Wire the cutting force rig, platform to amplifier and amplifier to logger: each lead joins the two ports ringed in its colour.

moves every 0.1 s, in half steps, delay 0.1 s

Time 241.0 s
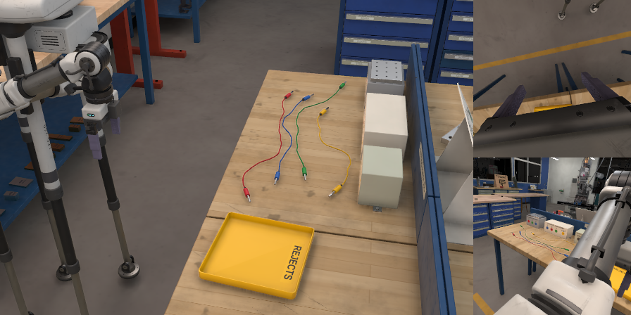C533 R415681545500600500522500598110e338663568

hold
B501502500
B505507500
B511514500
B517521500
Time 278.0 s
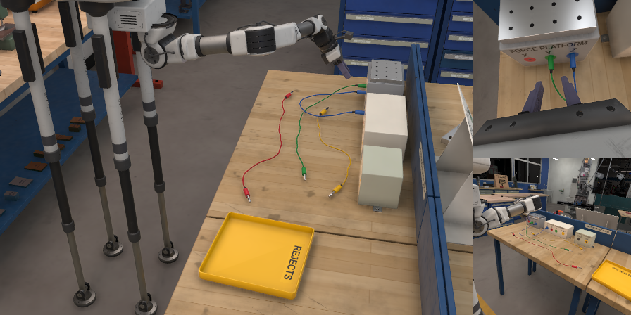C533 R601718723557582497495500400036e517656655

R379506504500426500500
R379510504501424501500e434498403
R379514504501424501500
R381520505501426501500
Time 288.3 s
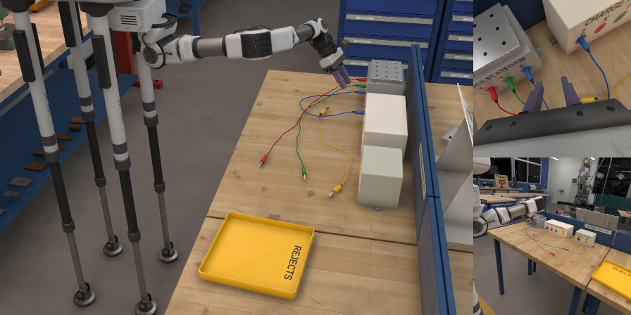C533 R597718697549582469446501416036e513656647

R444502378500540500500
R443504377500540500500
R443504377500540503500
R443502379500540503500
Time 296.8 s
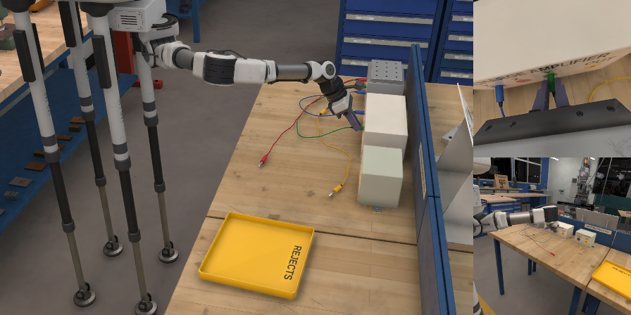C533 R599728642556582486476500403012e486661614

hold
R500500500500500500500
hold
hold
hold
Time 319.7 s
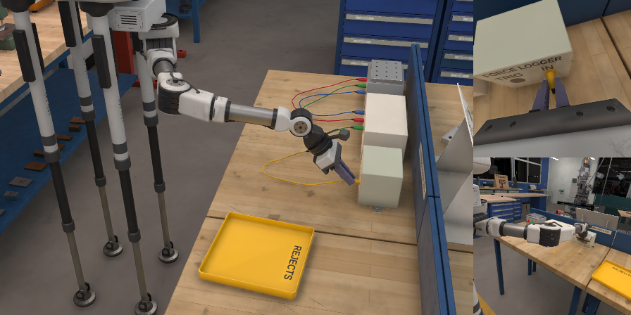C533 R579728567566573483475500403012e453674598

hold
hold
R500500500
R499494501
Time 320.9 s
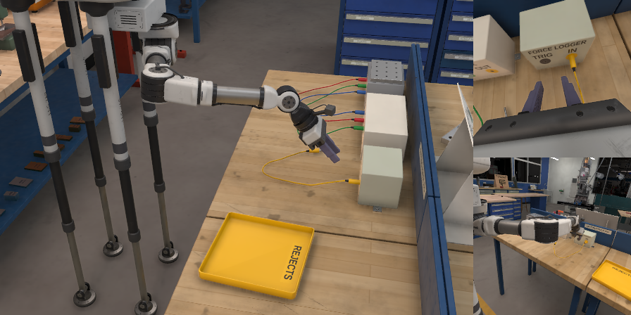C533 R569718586564576489483500401036e442664597

R471526629502480511500
R473532619502480509500
R474536599501484507500
R479534575501490504500
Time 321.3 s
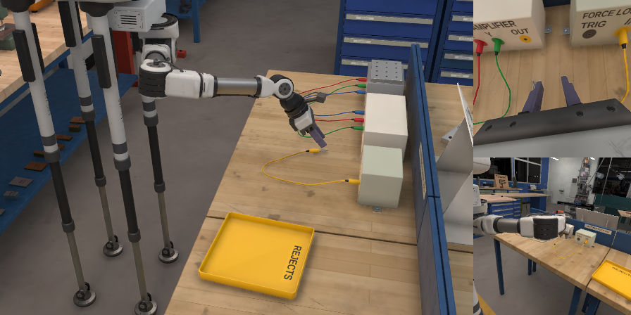C533 R563722613559581498497500400036e441661597

R485526549
R492514526501498501500
R497506511
hold
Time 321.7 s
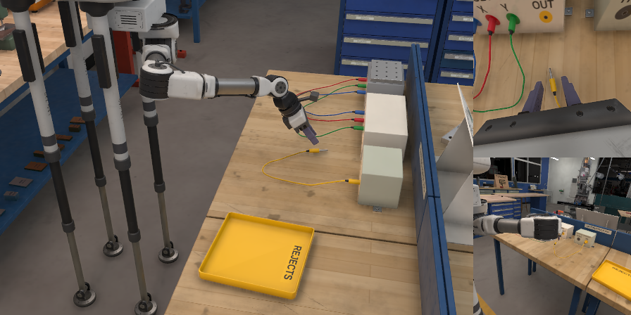C533 R560728624558582501502500400036e442662597

hold
hold
R500516500
R501532501
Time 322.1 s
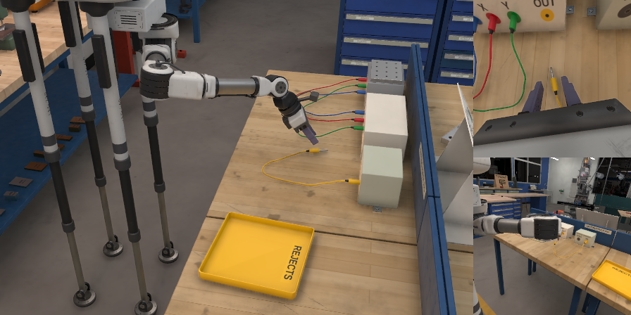C533 R560728625557582502502500400036e442662597

R503544500
R503544500
R500536500
R500522500
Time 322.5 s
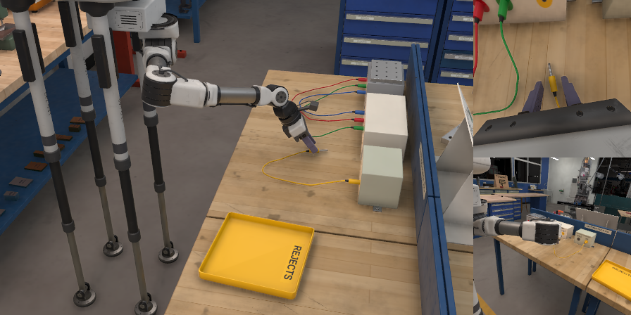C533 R560737625557582502502500400036e443667597

hold
hold
R500500500
R500500500500500500464
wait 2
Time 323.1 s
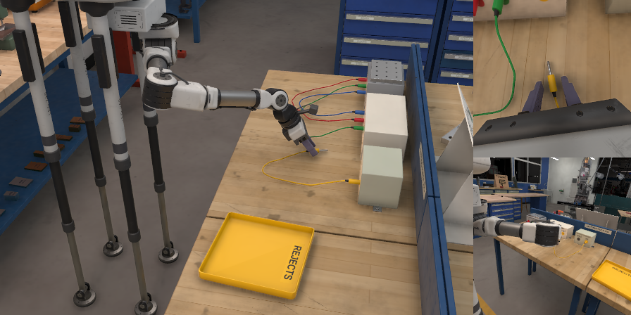C533 R560739625557582502502500400036e444669596

hold
hold
hold
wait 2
R503484500
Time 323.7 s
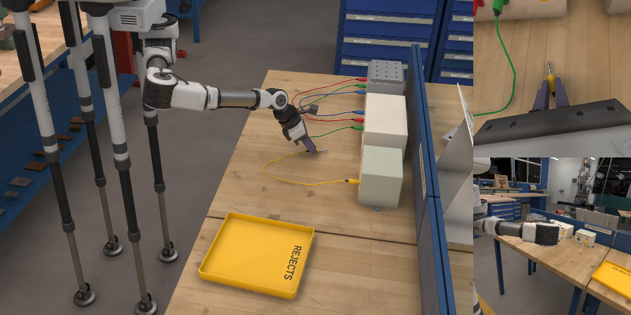C533 R560739625557582502502500400012e444669596

R508464500500502500500
R529444506499516501500
R553436508499532501500e564458515
R576458507500536500500e585472520
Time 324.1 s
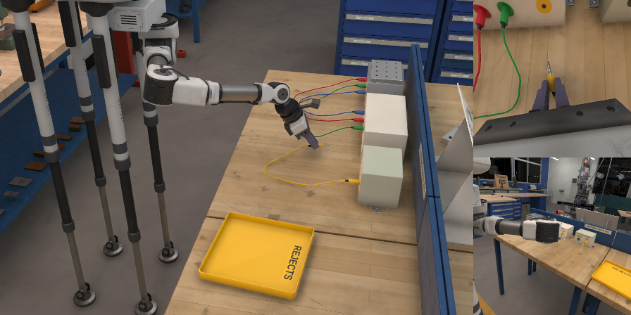C533 R563732625557582499498500400012e446665597

R583488503499532499500
R565508498499518499500
R541508495
R517504495
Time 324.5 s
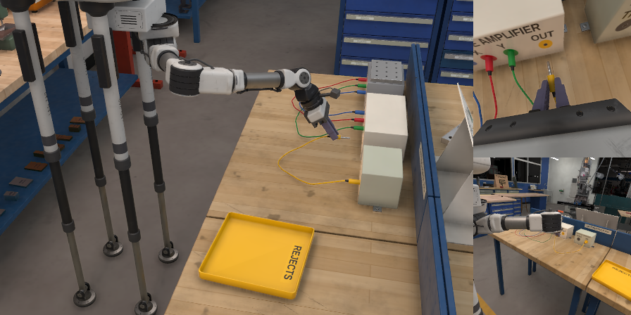C533 R578728626555582487477500403012e463662602

R504502499500500500500
hold
hold
R509500498
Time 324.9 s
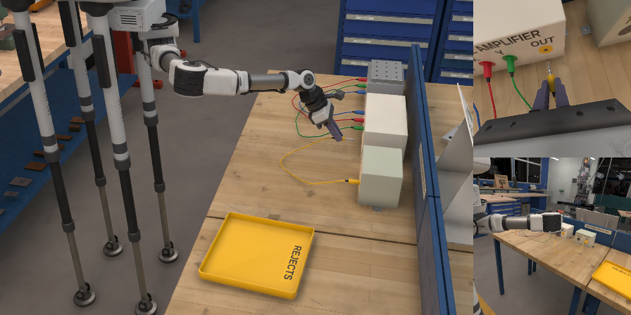C533 R580728626556582486476500403012e465663602

R520500495
R524502494
R523500493
R519500494
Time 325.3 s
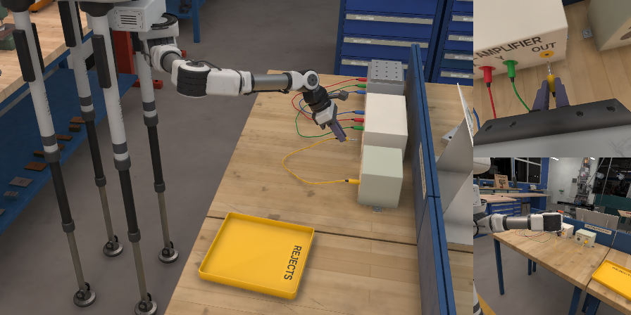C533 R584728625555582487476500403012e468664603

R516500497
R517500495
R519500497
R522500494
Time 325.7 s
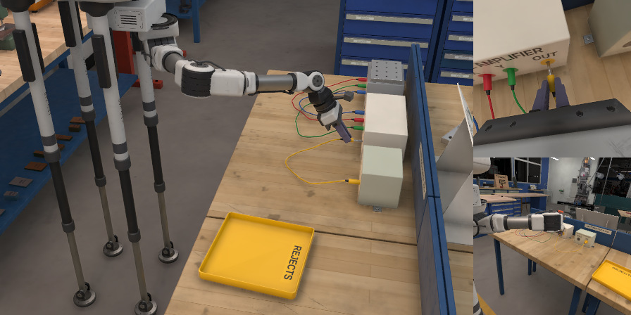C533 R588728624556582487477500403012e471665604

R523500493
R526500493
R530500492
R532500490
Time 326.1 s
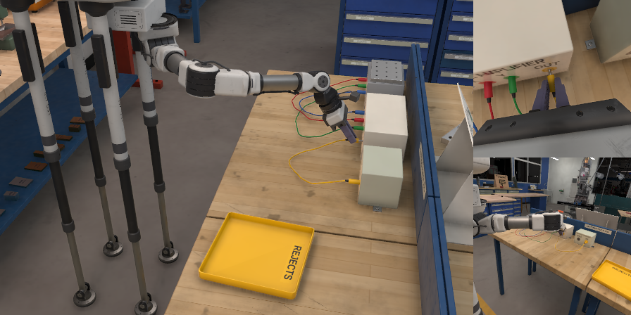C533 R591728623555583487476500403012e474666606

R534500490
hold
hold
R510500496
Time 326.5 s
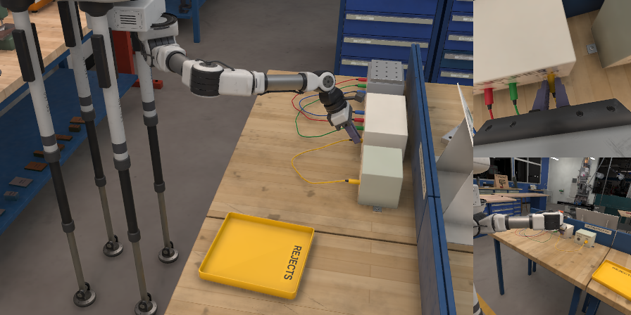C533 R594728622554583487476500403012e477666607

R506500497
R501500499
R497500500
R496500501
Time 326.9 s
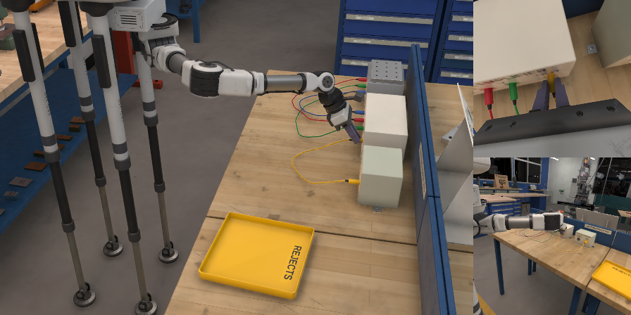C533 R594728622555583487476500403012e476666607

hold
hold
R500498500500500500500
hold
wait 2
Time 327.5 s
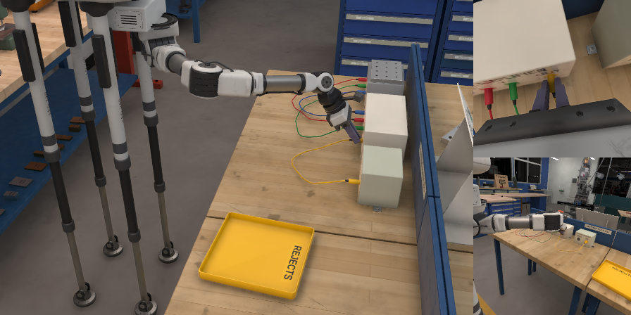C533 R594728622556582487476500403012e476666606

R497500500500500500524
hold
hold
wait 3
R499496501
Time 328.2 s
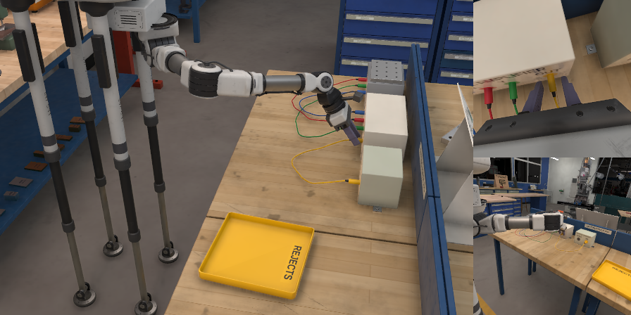C533 R594728622556582486476500403036e475666606

R491484502
R480466505
R464444508
R447426513500500500540
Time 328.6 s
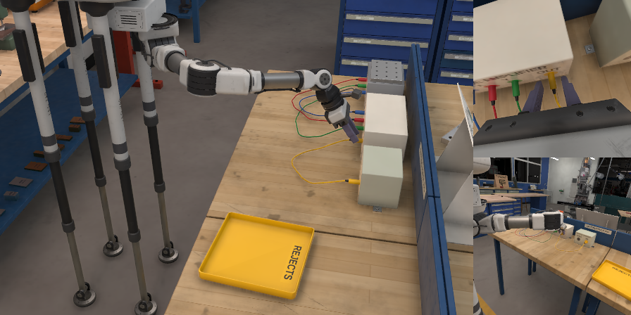C533 R592725623556582486476500403036e474664606

R430418518500500500540
R424422517500500500540
R431436516501500501540
R445452514501500501540
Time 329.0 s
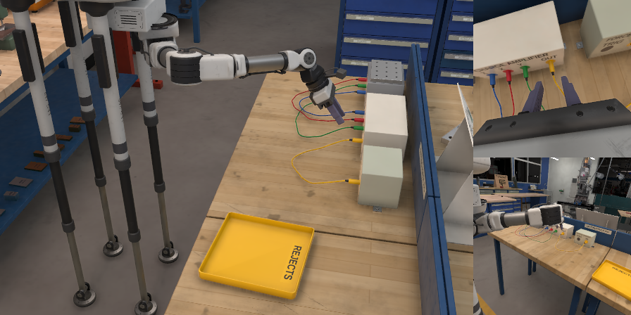C533 R578709626556582486476500403040e461654603

R463470509501500501540
R478482506500500500540
R491494502500500500534
hold
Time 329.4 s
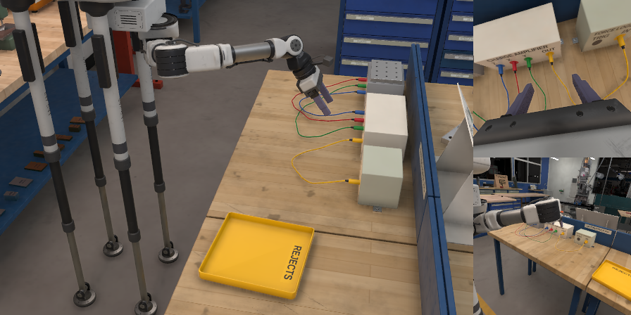C533 R570701628556582486476500403076e454649602

hold
R500500500
hold
hold
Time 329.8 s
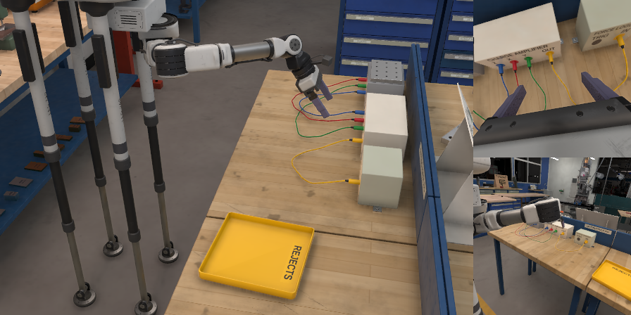C533 R569701628556582487476500403110e454648602

hold
hold
hold
hold
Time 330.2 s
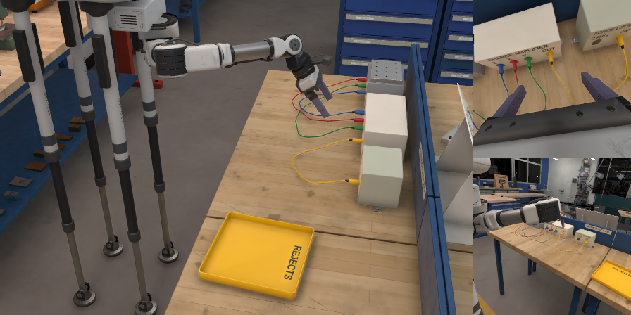C533 R569701628556582487476500403110e454648602

hold
hold
hold
hold
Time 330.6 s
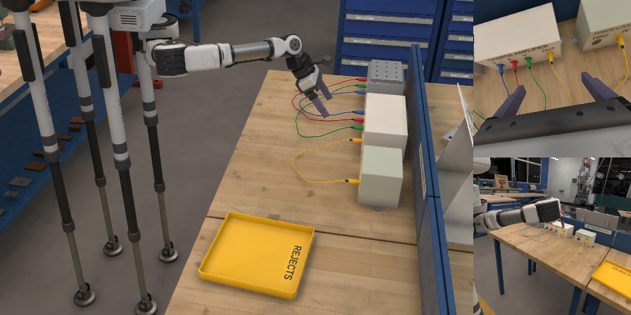C533 R569701628556582486476500403110e454648602

done
